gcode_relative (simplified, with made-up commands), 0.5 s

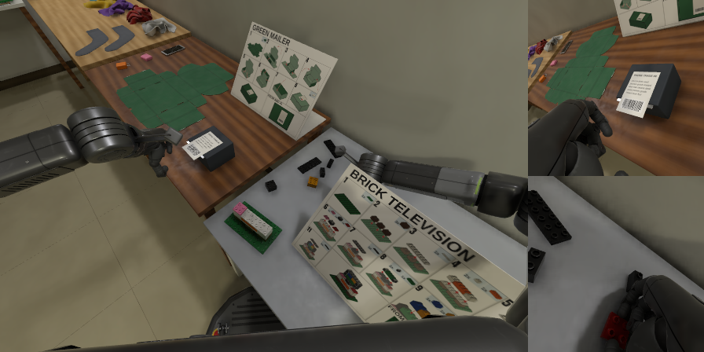R 474 -361 -3, -1 10 -100, 61 -79 -8, 16, tips 17 25 107, 17 68 108, 6 43 74, -10 40 66, -22 39 59. L 458 220 201, 0 0 -100, -100 0 0, 28, tips 16 -17 106, 16 -76 107, 7 -44 74, -10 -41 66, -22 -39 59. Base. Camera 85 -5 635, 58 -4 -81, -7 -100 0

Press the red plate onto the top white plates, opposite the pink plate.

T1 G91 G1 X-0.2 Y0.0 Z1.4 A0.0 B0.0 C0.0 S0.9
T1 M100 (thumb) 0.7 3.2 -0.9
T1 M100 (index) 1.3 -3.8 -1.1
T1 M100 (middle) 0.1 0.0 -4.9
T1 M100 (ring) 0.1 0.0 -5.3
T1 M100 (little) 0.5 0.1 -3.8
T2 G91 G1 X0.4 Y0.0 Z0.2
